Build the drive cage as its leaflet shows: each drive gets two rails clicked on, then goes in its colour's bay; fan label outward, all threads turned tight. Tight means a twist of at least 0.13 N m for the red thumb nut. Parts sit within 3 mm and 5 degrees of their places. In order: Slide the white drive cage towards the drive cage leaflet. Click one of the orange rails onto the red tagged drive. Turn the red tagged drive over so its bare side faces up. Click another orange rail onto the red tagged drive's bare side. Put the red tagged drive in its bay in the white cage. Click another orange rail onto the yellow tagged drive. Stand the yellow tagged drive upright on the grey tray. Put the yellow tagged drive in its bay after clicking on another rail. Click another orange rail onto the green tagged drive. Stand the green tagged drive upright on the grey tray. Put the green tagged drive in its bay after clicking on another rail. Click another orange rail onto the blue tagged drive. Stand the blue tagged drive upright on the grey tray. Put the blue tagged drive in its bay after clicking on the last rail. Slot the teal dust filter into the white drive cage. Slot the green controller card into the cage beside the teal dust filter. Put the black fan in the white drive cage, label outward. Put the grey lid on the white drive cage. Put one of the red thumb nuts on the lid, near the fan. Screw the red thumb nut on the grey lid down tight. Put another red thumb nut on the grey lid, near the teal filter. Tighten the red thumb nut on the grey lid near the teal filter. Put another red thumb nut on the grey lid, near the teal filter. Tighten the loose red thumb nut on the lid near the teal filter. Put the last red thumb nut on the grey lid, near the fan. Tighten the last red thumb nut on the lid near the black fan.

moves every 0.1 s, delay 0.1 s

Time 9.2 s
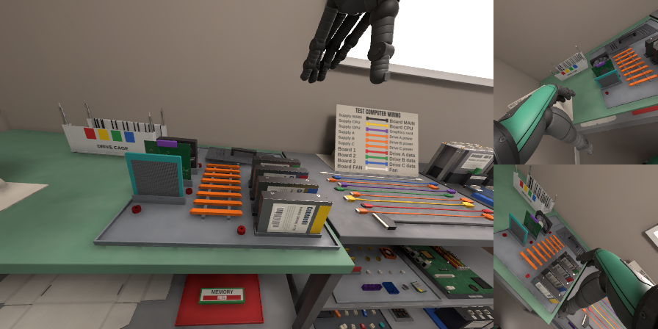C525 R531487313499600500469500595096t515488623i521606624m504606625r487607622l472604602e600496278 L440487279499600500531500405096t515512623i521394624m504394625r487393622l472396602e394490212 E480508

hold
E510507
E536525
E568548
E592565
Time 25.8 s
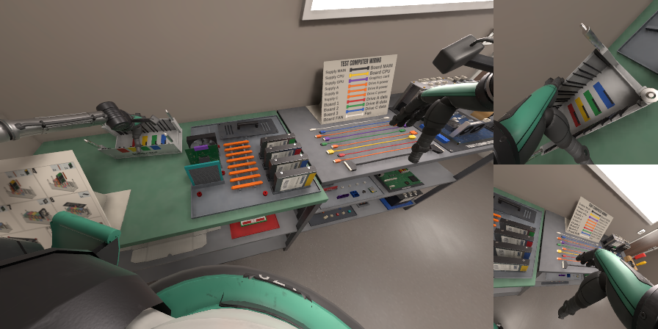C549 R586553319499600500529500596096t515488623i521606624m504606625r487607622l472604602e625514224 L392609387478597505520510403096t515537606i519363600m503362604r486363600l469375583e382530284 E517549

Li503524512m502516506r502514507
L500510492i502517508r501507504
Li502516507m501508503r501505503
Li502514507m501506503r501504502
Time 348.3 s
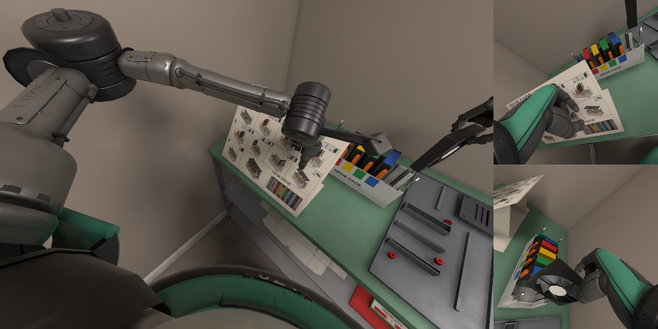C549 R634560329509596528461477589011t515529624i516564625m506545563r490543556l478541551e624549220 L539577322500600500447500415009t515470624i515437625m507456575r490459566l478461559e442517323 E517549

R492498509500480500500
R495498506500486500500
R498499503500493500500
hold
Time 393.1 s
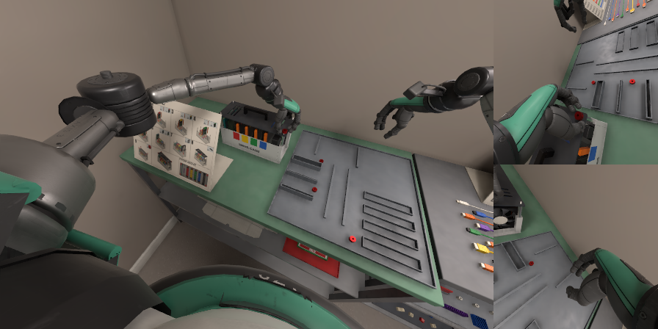C549 R611578356500600500503500600028t515525624i524568625m507568625r490540566l479539560e609561254 L538590373500600500405500468026t515473625i524433625m506433625r490460565l478461559e443536324 E517549

L500501499500459500500e498496500
L500500500500455500500
L500500501499452500500
L501499501500447500500
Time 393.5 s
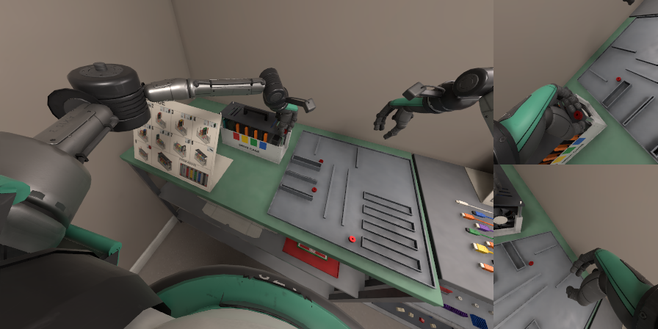C549 R611579356500600500503500600028t515525624i524568625m507568625r490540566l479539560e609561254 L538591373500600500443500418026t515473625i524433625m506433625r490460566l478461559e442533324 E517549

L500500501500442501500
L500500501500440501500
L500500500500441501500e557503491
L499501499500446501500
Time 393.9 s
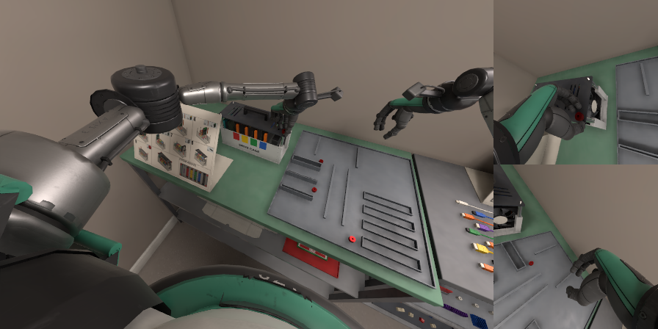C549 R611579356500600500503500600028t515525624i524568625m507568625r490540566l479539560e609561254 L538591374501600500524500403026t515473625i524433625m506433625r490460566l478461559e458534323 E517549

L499501499500451501500
L499501497499464501500t500499500m500501501
L499501496499482501500
L499501498499495501500
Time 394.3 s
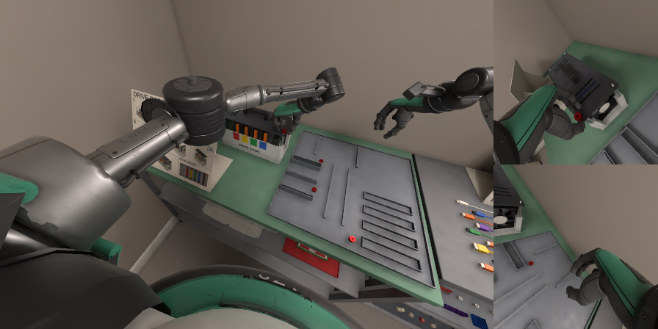C549 R611579356500600500503500600028t515525624i524568625m507568625r490540566l479539560e609561254 L537591374501600501576500435025t515473625i524433625m506433625r490460566l478461559e479535317 E517549

hold
hold
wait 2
Lt500495500i500504501m500506500
L501500500500499500500
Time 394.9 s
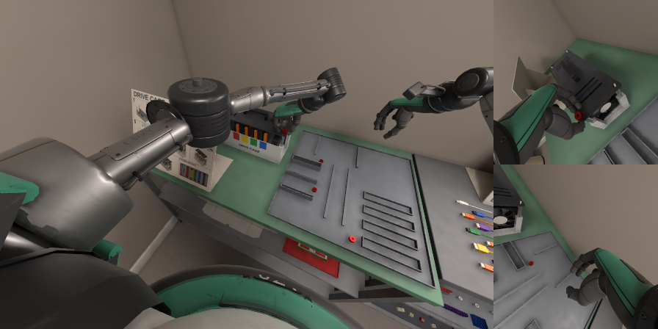C549 R611579356500600500503500600028t515525624i524568625m507568625r490540566l479539560e609561254 L537591373500600500577500436024t515472625i524433625m506434626r490460566l478461559e482536316 E517549

L501500500500500500500t500495500i500505500m500506499
L501500500500505500500t500500499i500507499m500506499
L500499500500521500500i500507500m501506500
L500499500500537500500t500501500m501500500e455494519
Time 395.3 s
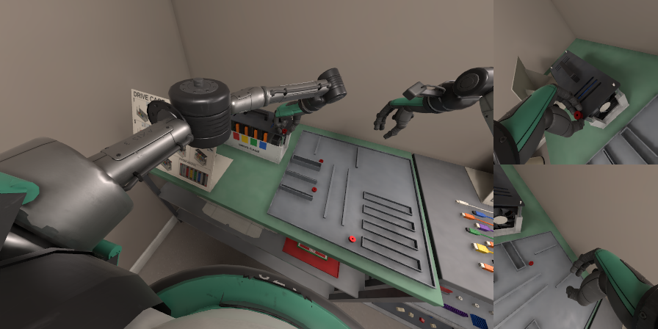C549 R611579356500600500503500600028t515525624i524568625m507568625r490540566l479539560e609561254 L538591373500600500576500435015t515468625i524438626m506440625r490460566l478461559e482536316 E517549

L500500499500548500500t500498500i500500499m500501499
L501500499499554499500t500492498i499502498m500503497r500500499l501500499
L501499498499558499500t501488497i499504498m499506498r500500497l501500497e443495508
L501499498500559499500t501487496i499506498m500506497
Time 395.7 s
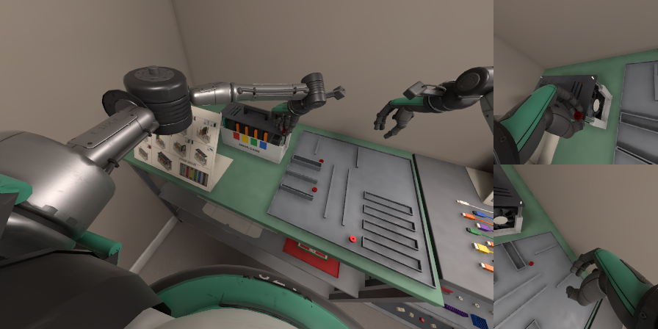C549 R611578356500600500503500600028t515525624i524568625m507568625r490540566l479539560e609561254 L538591373499600500518500402012t515469624i524442625m506441625r490460565l478461559e460534323 E517549

L500499498500556499500t500489497r500500497
L500499499500549499500r500500497l501500498e472499499
L501499499500545499500m500507497l501499498
L501498499499543499500r500500497l500500498
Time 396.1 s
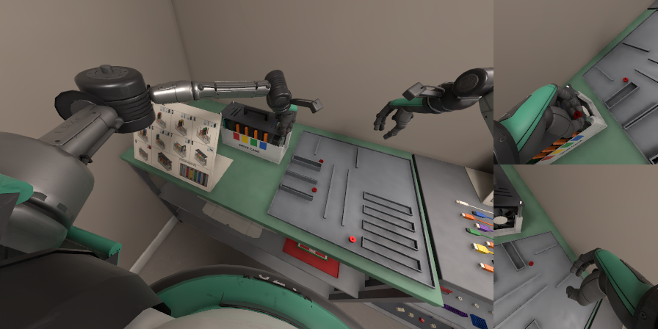C549 R611579356500600500503500600028t515525624i524568625m507568625r490540566l479539560e609561254 L538592373499600500440500420010t516466624i524442625m506441625r490460562l479461556e443533324 E517549

L500498499499541499500r500499497l500500498
L500499500500541499500
L500499500500542500500r500499498l500499498
L500499499500544500500
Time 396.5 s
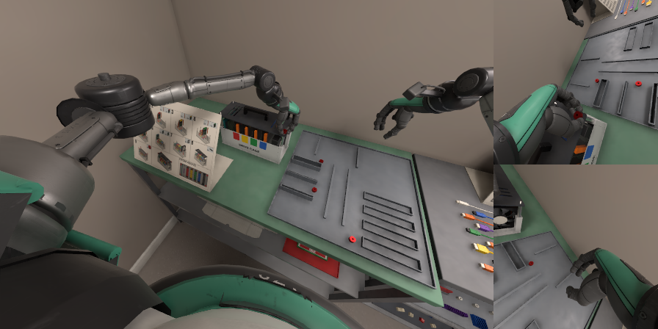C549 R611579356500600500503500600028t515525624i524568625m507568626r490540566l479539560e609561254 L538591373499600500404499472010t516467624i524442625m507441625r490459558l479460553e443537323 E517549

L500499499500539500500t500494498i499503499m499504499l500500499
L500499499500521499500t500499500i500501500m500501500r500500501l500501501
L500499499501498500500t500501500i500499500m500499500e496497501
L499498499501475501500t500501500i500498500m501498500e471494502
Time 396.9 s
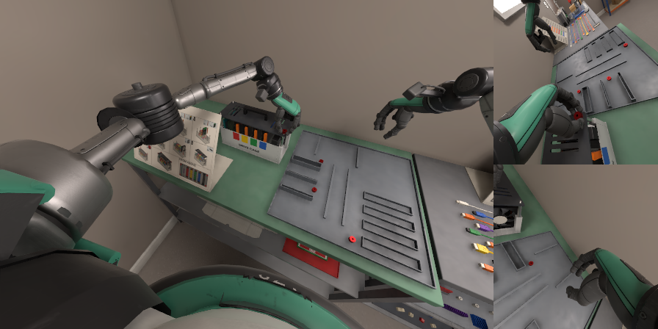C549 R611579356500600500503500600028t515525624i524568625m507568625r490540566l479539560e609561254 L538591373500600499402500522011t516468624i524442625m506442625r490459558l478460552e455540323 E517549

L499497500500460500500t500501500i500497500m500497500
L500498499500456499500t500502500i500497500m500497500
L501499499500458499500t500504500i500494500m500494499r500500502l501500502
L501500499500459500500t499503500r500501504l500500503e490490500
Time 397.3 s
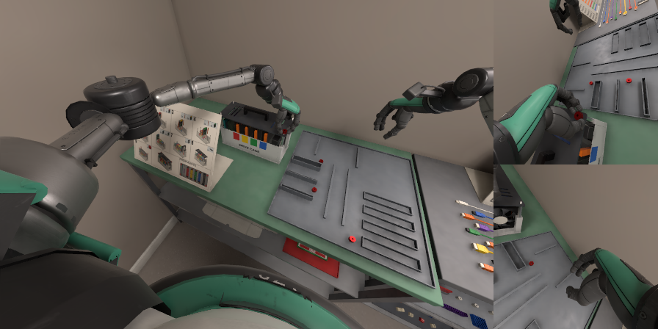C549 R611579356500600500503500600028t515525624i524568625m507568625r490540566l479539560e609561254 L538591373499600500404499473016t516470624i524439625m507438625r490459559l478460553e443537324 E517549

L501500500500457500500i500496500r500501504l500500503e499507499
L500500501500453500500r500500504l500500503e510516499
L500500501500448500500m499500501r500499503
L500500501501443501500r500500502
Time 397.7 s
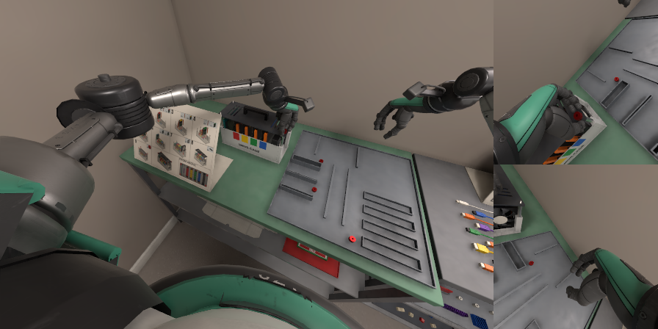C549 R611579356500600500503500600028t515525624i524568625m507568625r490540566l479539560e609561254 L538591373500600499440499420024t515473624i524434625m507433625r490460563l478461557e442538323 E517549

L500500501501441501500r500500502l500500502
L501500500500440501500e556498495
L500500500500443501500t500495500i500504500m500506500
L499500500500450502500e557497485
